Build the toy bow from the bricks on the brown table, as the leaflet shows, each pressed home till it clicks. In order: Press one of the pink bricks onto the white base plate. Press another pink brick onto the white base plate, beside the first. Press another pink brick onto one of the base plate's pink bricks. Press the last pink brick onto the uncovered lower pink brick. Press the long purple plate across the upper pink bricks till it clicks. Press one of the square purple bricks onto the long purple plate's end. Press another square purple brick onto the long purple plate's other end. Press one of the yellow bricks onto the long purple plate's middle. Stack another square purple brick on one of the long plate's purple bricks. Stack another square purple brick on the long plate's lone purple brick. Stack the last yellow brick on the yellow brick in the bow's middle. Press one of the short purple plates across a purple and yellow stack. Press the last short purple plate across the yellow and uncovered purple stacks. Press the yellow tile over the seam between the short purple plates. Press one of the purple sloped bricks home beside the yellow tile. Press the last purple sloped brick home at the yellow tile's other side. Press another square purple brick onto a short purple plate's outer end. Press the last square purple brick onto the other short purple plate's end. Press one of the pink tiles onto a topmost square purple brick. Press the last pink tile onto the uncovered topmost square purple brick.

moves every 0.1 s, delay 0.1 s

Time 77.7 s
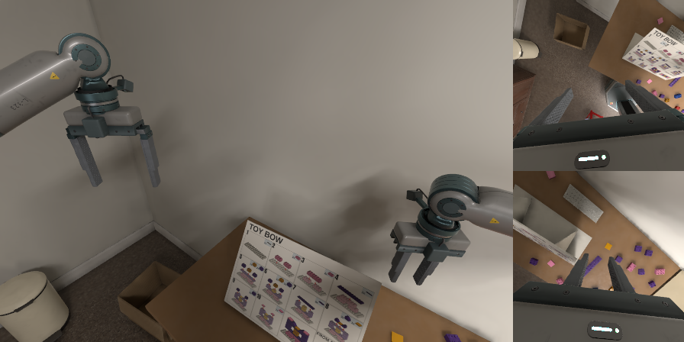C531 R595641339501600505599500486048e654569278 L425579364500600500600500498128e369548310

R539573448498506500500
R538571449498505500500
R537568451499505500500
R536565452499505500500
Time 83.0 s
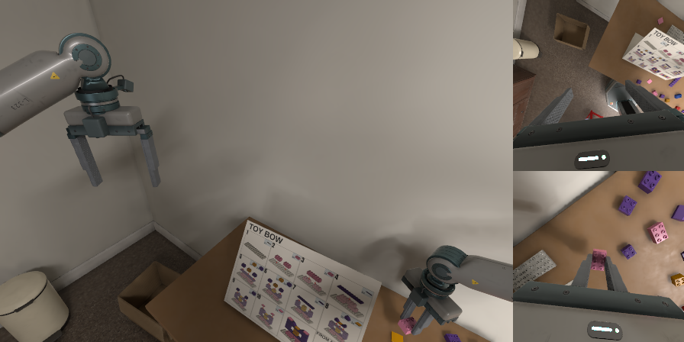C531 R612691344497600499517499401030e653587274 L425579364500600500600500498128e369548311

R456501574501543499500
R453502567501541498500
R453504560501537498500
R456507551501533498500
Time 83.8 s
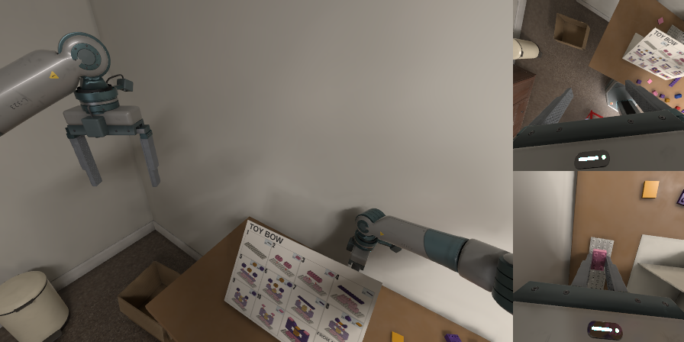C531 R586695383499600500440499420030e622598308 L425579363500600500600500498128e369548310

R494511505
R499510500
R500508499
hold
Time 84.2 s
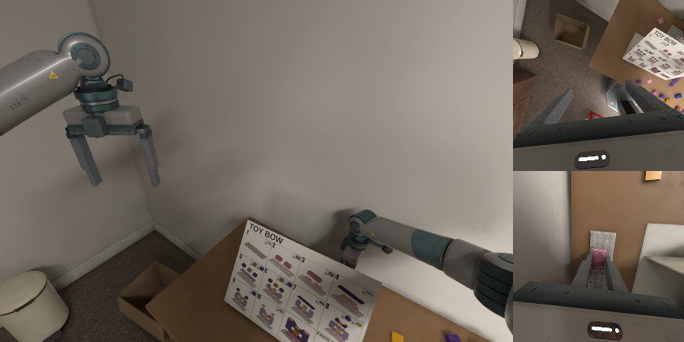C531 R583698385500600501436500423030e616601311 L425579363500600500600500498128e369548310

R500502499
hold
hold
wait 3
R501499498
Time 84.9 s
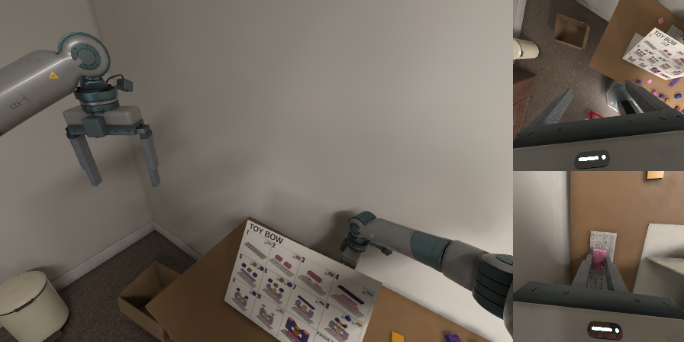C531 R584699385500600501436500423030e616602311 L425579363500600500600500498128e369548310

R501499498500501500500
hold
hold
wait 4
R501500494500496500500
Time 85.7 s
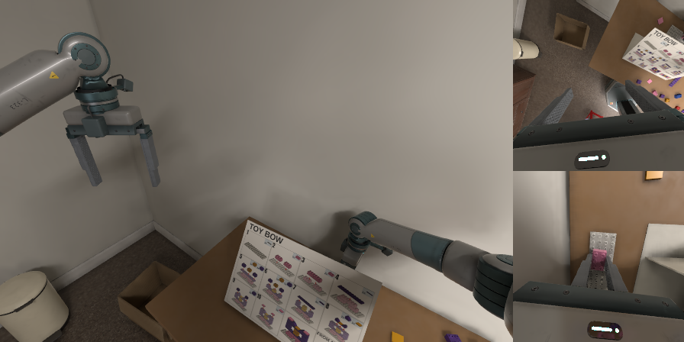C531 R584699385500600501436500423030e616602311 L425579363500600500600500498128e369548310

R502501490500493500500
R502501490500493500500
R501500493
hold
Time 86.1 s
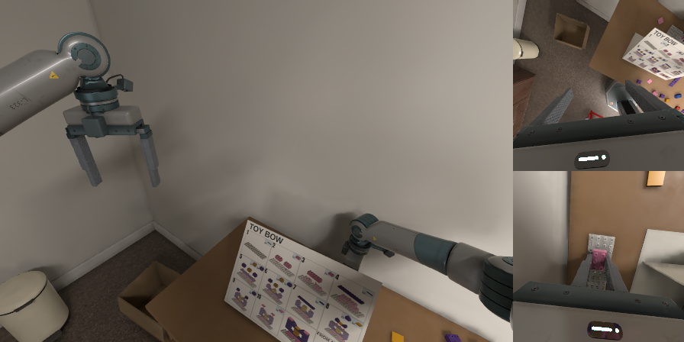C531 R584700383500600501441500420030e618602310 L425579363500600500600500498128e369548310

hold
R500500499
R500502499
R500508499
R500513499
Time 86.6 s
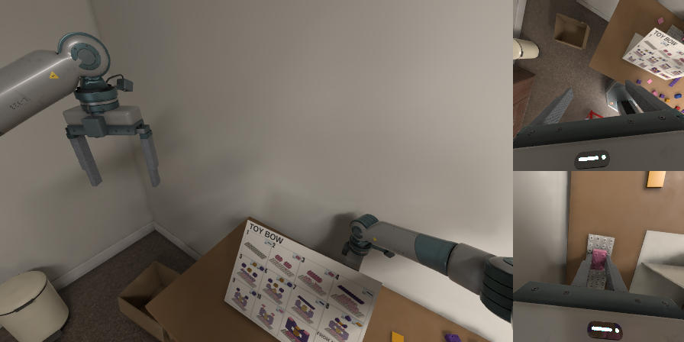C531 R584700382500600500441500419030e618602309 L425579363500600500600500498128e369548310

R500513499
R500512499
R500505499
R500501499
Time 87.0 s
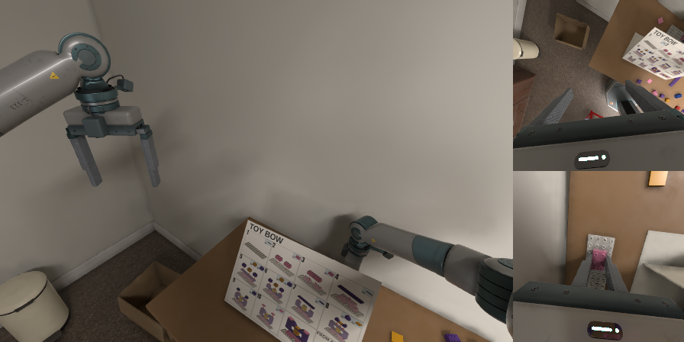C531 R585702384500600500441500419031e617603311 L425579364500600500600500498128e369548311

R500500499
hold
hold
hold
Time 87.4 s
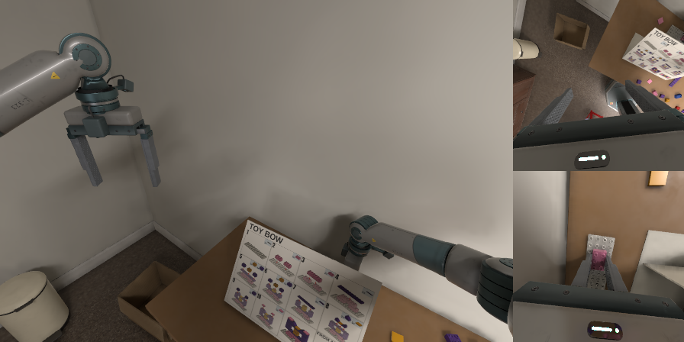C531 R584702383500600500441500419030e617603310 L425579364500600500600500498128e369548310

R500500498500500500518
hold
hold
hold
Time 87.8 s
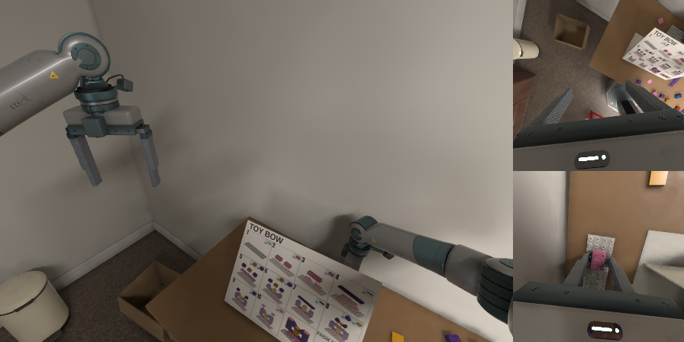C531 R584702382500600500441500419048e617603310 L425579363500600500600500498128e369548310

R500492499
R500481500
R505474494500503500500
R513473483500510500500
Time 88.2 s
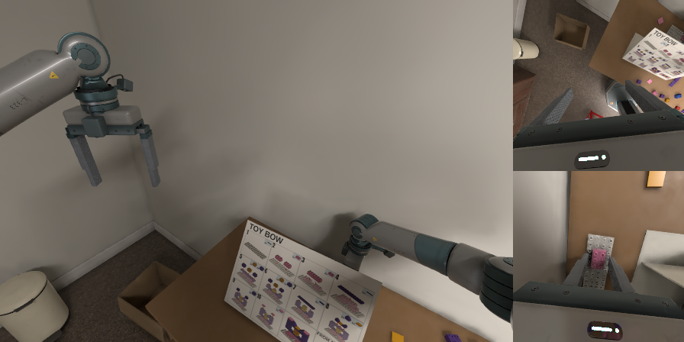C531 R584699383500600500441500419048e618602309 L425579363500600500600500498128e369548310

R525479468499518500500
R536484456499526500500
R545489446499532500500
R551494438500537500500
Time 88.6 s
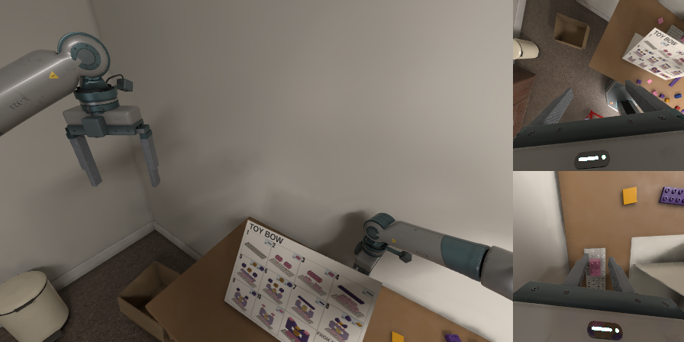C531 R592692372500600500425500433048e629597303 L425579363500600500600500498128e369548310

R554497432500541500500e552487441
R556499428500543501500e549484438
R558501427499544501500
R558503426499544501500
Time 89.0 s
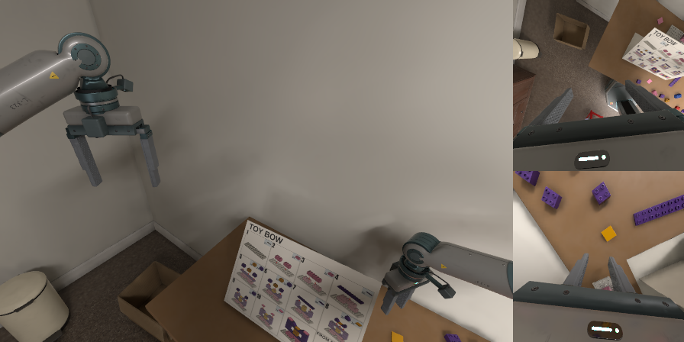C531 R610692351500600501403500474048e646593283 L425579363500600500600500498128e369548310

R557504428499543500500
R554505431499541500500
R550506436499538500500
R544506443500534500500
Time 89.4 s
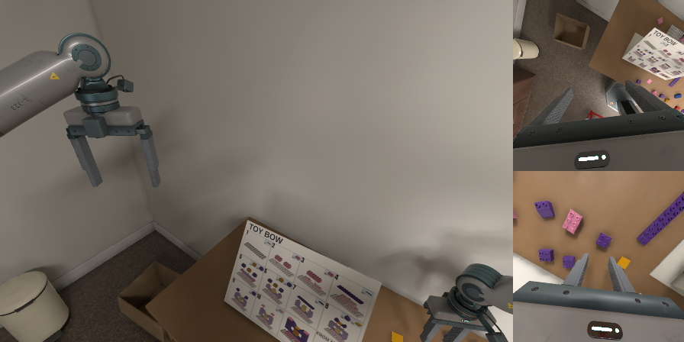C531 R629694328500600500403500523048e659587261 L425579364500600500600500498128e369548311

R536507453500528500500
R527507465500522500500
R517506477499514500500
R509503487
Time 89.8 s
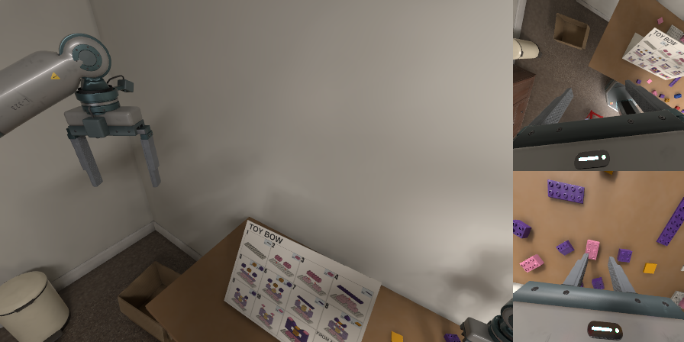C531 R640696313500600500415500552048e664580247 L425579364500600500600500498128e369549311

hold
hold
hold
hold
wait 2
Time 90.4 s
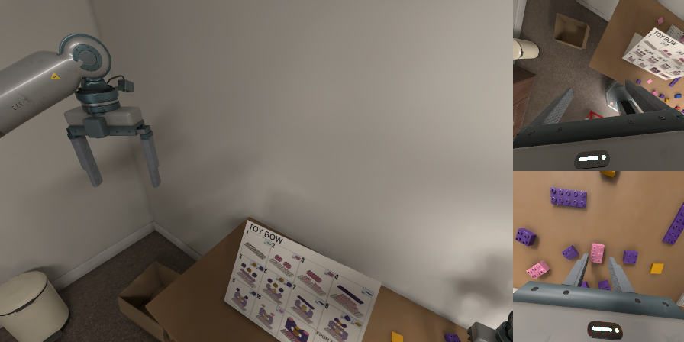C531 R642697311500600499417500555048e664579245 L425579364500600500600500498128e369549311

R498499500
hold
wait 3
R499502495
R499506491
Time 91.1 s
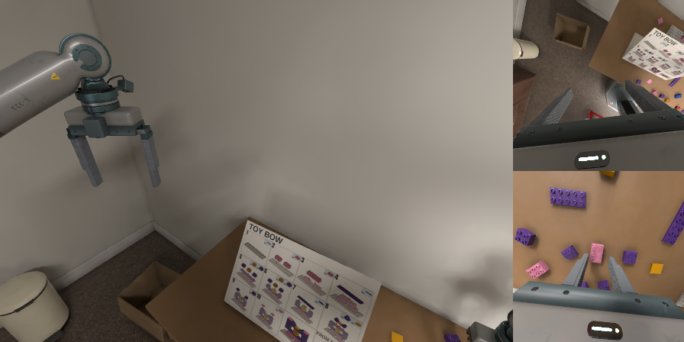C531 R642697311500600499417500555048e664580245 L425579364500600500600500498128e369548311

R500512490
R500515494
R499515498
R499512499
